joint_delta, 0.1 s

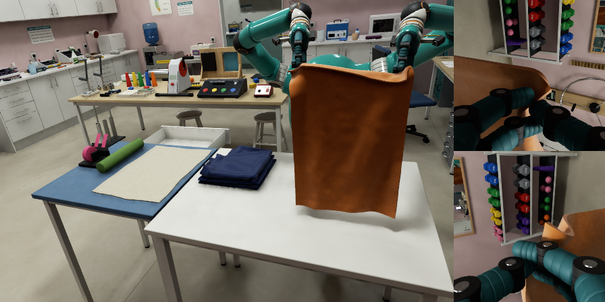R joints 142 49 -83 79 -106 70 61, 659 -29 1316, 85 12 -51, -50 -5 -86, 0, tips 0 0 143, 12 -5 141, -12 9 146. L joints 150 79 -105 94 -92 50 42, 655 231 1290, 85 -17 -49, 48 -9 87, 0, tips 0 8 144, 12 -4 146, -12 8 142. Torso joints 435. Base. Camera 1569 128 1476, -83 -37 -41, -36 93 -10

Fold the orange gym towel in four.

R500501500500500500500500t500526481i500488492m500475488 L500500500500500500500500t500470479i500525486m500514490 B500500500
